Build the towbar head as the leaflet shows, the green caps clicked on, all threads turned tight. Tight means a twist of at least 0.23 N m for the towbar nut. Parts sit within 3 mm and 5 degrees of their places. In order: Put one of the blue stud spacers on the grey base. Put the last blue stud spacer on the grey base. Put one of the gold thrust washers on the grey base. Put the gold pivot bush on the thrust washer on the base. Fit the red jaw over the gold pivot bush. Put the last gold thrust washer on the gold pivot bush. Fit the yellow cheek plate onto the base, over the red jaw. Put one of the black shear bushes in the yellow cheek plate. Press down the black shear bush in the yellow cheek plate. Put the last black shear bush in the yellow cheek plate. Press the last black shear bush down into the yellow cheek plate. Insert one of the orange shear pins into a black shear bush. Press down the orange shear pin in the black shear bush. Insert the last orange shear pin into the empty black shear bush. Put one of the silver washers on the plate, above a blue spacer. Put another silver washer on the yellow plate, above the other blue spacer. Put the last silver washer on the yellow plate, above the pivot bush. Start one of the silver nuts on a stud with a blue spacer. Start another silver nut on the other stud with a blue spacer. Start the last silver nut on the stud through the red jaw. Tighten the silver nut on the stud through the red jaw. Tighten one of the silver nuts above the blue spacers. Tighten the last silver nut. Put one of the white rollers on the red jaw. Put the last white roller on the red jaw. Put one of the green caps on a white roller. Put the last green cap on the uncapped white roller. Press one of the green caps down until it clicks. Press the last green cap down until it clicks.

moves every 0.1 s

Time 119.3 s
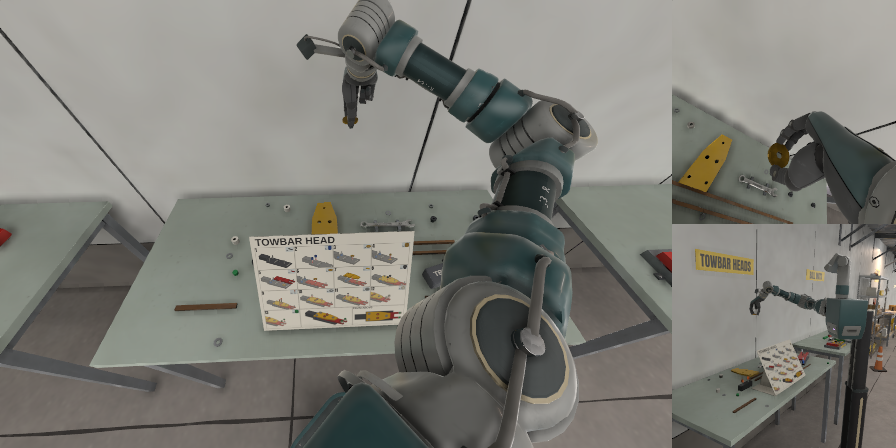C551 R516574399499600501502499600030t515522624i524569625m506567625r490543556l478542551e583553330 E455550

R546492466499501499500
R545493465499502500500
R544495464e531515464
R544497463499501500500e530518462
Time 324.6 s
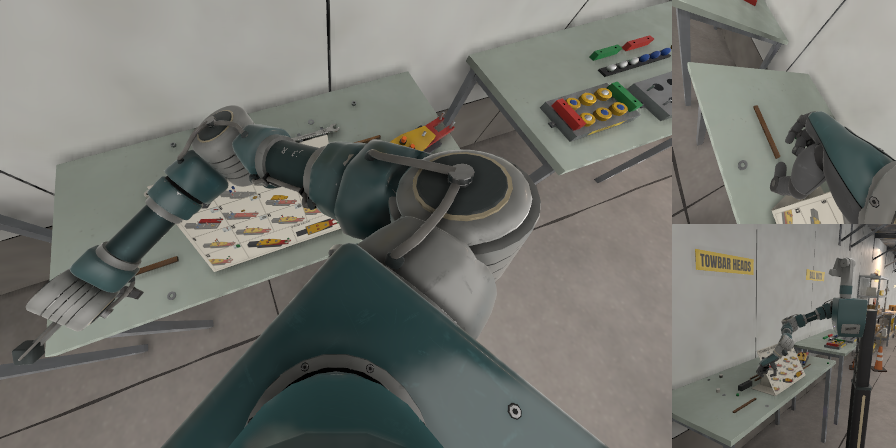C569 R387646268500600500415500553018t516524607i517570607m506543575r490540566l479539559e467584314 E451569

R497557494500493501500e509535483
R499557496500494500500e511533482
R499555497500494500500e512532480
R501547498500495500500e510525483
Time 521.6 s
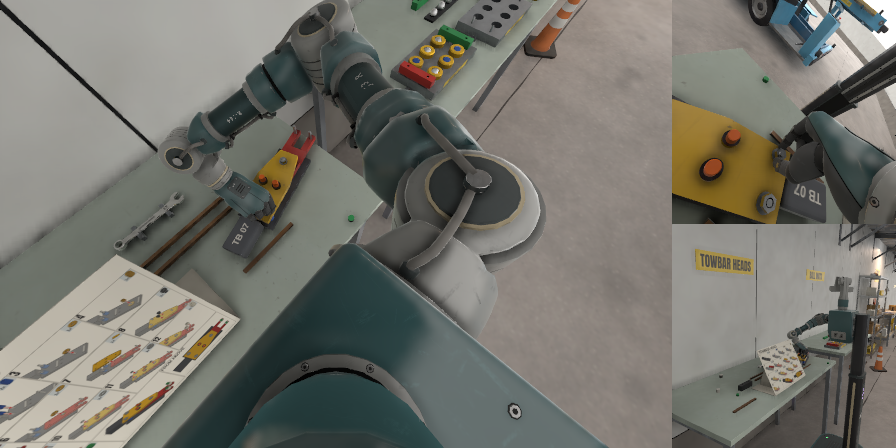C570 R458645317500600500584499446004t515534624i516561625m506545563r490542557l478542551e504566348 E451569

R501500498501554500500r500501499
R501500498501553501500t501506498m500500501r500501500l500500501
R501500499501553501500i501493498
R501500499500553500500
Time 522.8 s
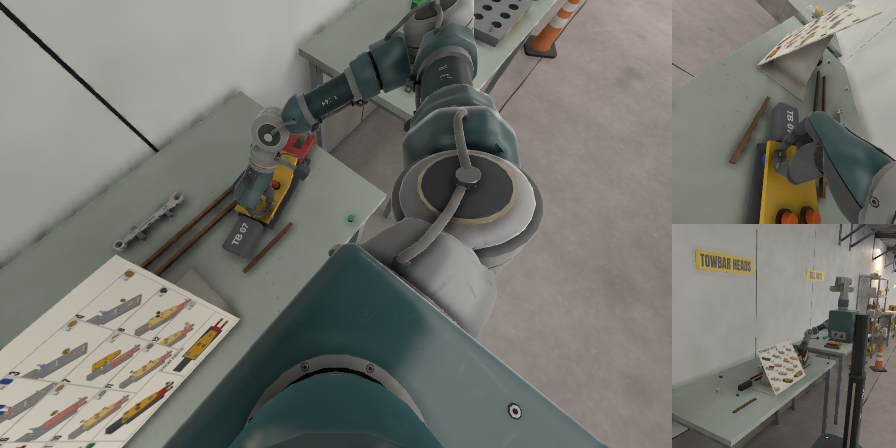C570 R458645317500600499431499428004t515534624i516560625m506545562r490543556l478542551e546565352 E451569

Rt502506498i501494498
Rt502507498m500500501
Rr500499500l501500501
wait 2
R501501499e499496501
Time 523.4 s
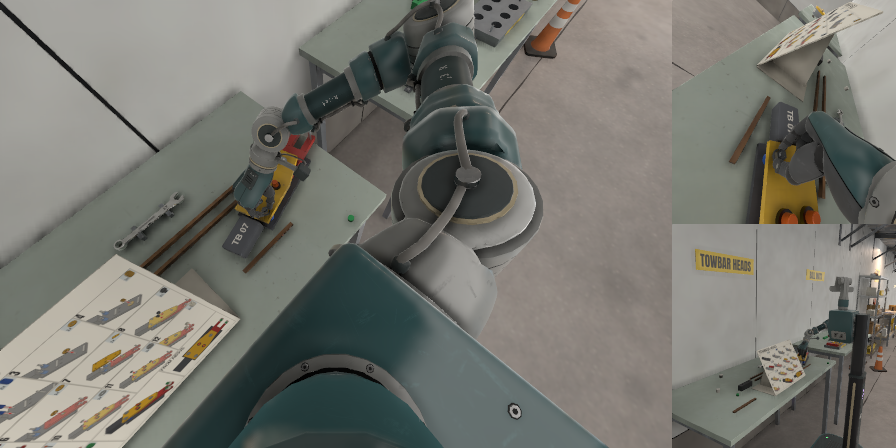C570 R458645317500600500431500428005t515533624i516561625m506545563r490543556l478542551e546565352 E451569

Re500496501
Rt502508498i501492498
Rt502509498i501490497
Rt503511497i502489496
Rt501506498i501493498
R500500499t500501500i500499500
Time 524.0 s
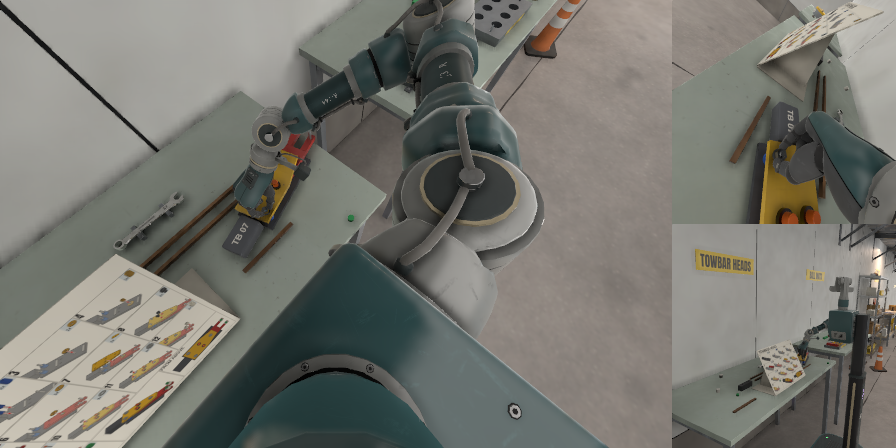C570 R458645317500600500431500428004t515534624i516561625m506545563r490543556l478542551e546563352 E451569

R500500499500492500500t500499500i500501500
R500500499500472500500t500498500i500502500e484509501
R499500499500455500500t500497500i500502500
R499499499499447500500t500496500i500502500
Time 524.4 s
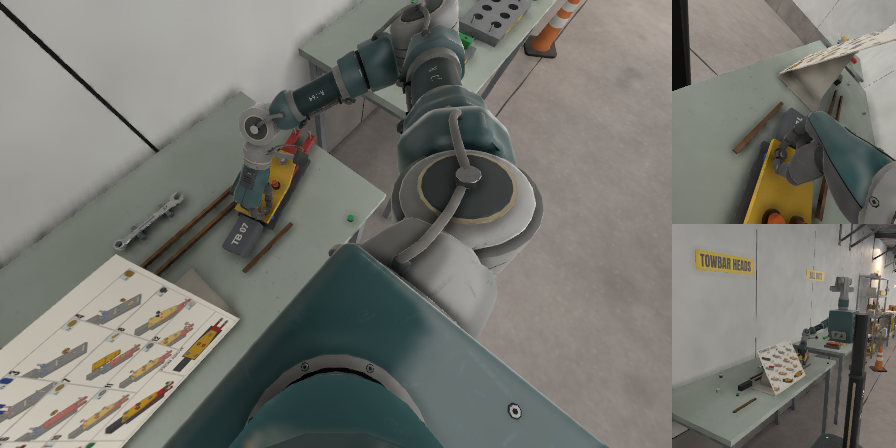C570 R458645317500600500460500408008t515532624i515564625m506545563r490543556l478542551e539566353 E451569

R499499499499446500500
R499499499500446500500
R499499498500446500500t501498500i500501500m500500502r500499504l500500502
R500499498500446500500m500497505l500498505
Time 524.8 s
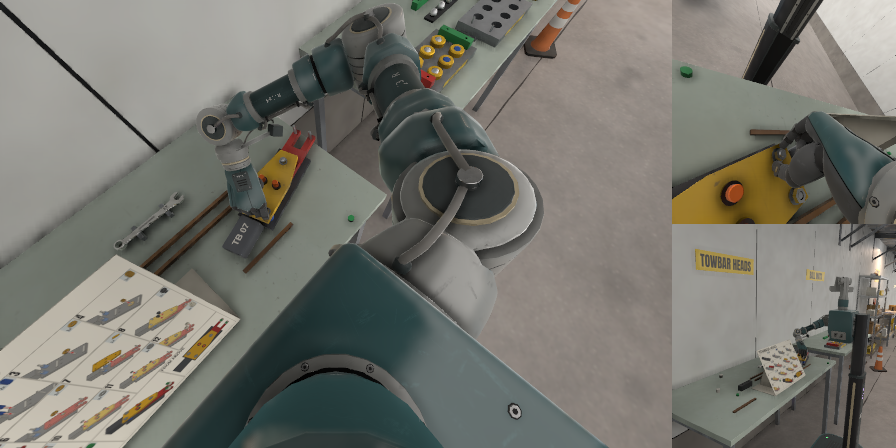C570 R458645317499600499536500407012t515529624i515566625m506545564r490542557l478542552e520569352 E451569

R500499499500446500500t500498500m500497506r500497505l500499503
R499499499501446500500m500499507r500499505l501498505
R499500499501447500500r500499505e464492491
R499500498501447500500m500501504r500501503
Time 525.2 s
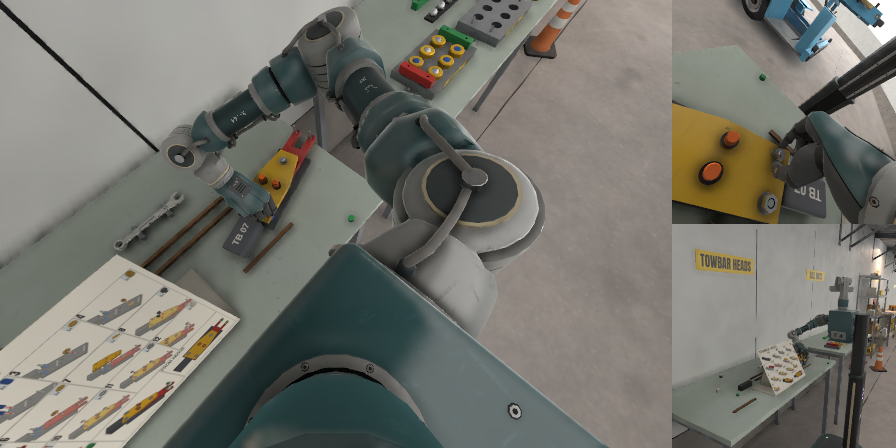C570 R458645317500600499591500459013t515527624i515567626m506543571r490540564l479539557e504568348 E451569

R500499499501446500500r500500502l500500502
R500499498500446500500m500500502e478487493
R500499498500447500500r500500501
R500499498500447500500e486482496
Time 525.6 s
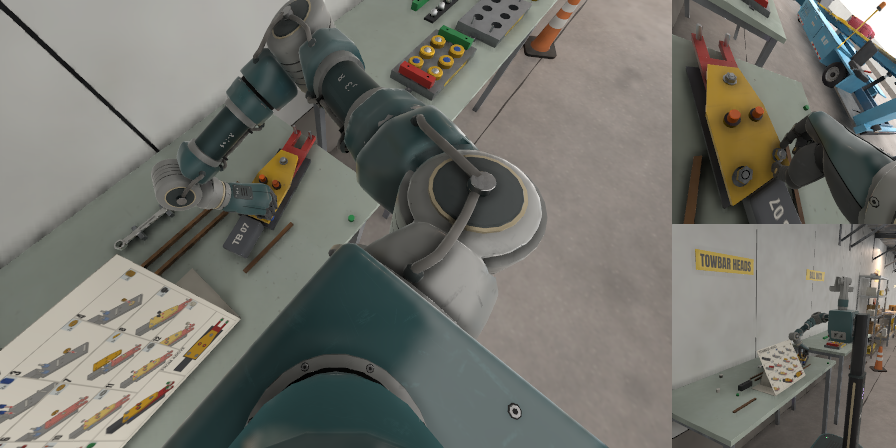C570 R458645317500600500594500535013t515527624i515567626m506543574r490540566l478539559e495563346 E451569

R500500498500447500500
R500500498500447500500
R500500498500447500500
R501499498500447500500
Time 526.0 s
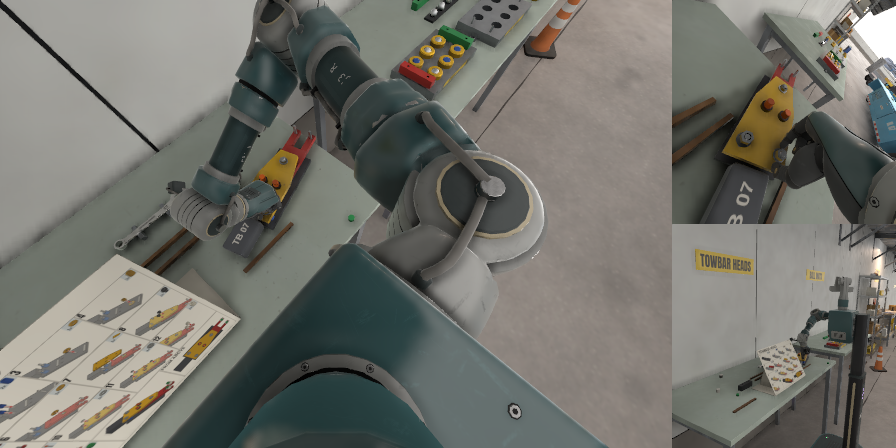C570 R458645317500600500542500591013t515527624i515567626m506543574r490540566l478539559e493555346 E451569

R501499498500447500500
R501499498500447500500
R500500498499447500500
R500500498499447500500
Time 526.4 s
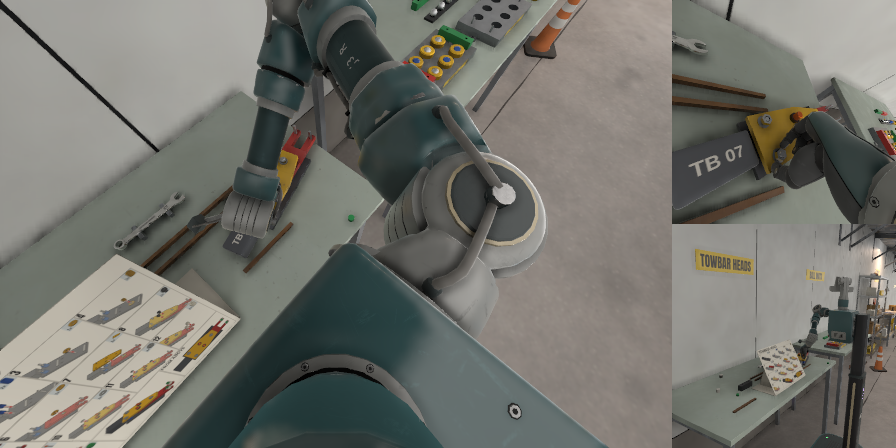C570 R458645317501600500466501594013t515527624i516567626m506543574r490540566l478539559e500547349 E451569

R501499499500455501500
R501498499501475501500
R499499499500492501500
hold
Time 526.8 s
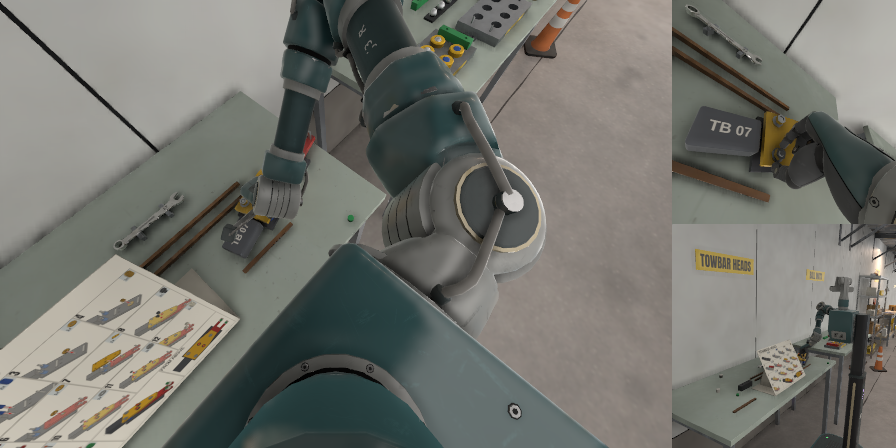C570 R458645317500600500430500572013t515527624i515567626m506543574r490540566l478539559e507541351 E451569

hold
hold
Re545542512
Re559558512
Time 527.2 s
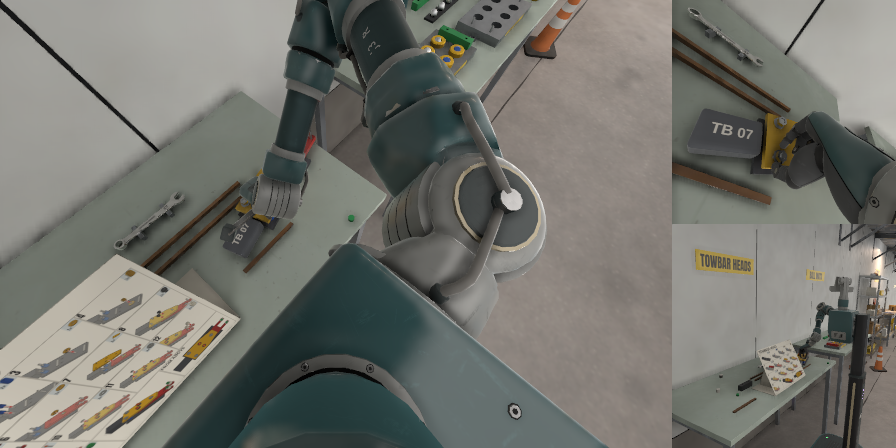C569 R458644316500600499430500571013t515527624i516567626m506543574r490540566l478539559e514547353 E451569

hold
hold
R498500498
hold
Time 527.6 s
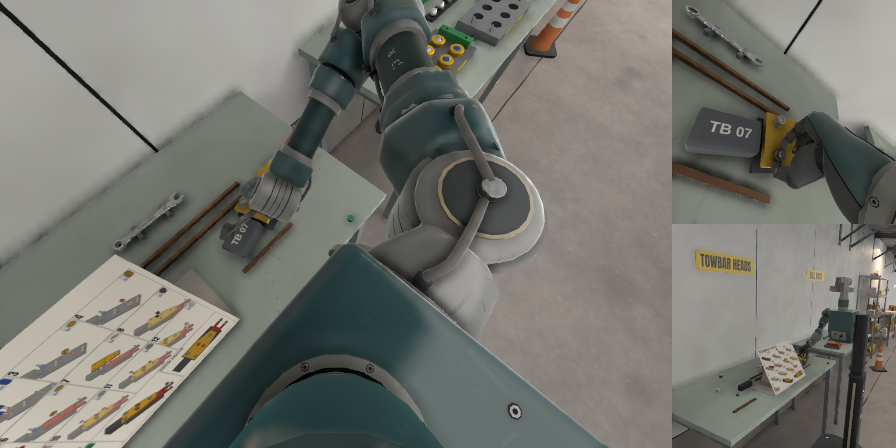C570 R458645317500600500430500572013t515527624i516567626m506543574r490540566l478539559e522555354 E451569

Rt500503501i500495500
Re506504500
Rt500504500i500495500
Rt500506500i500496500
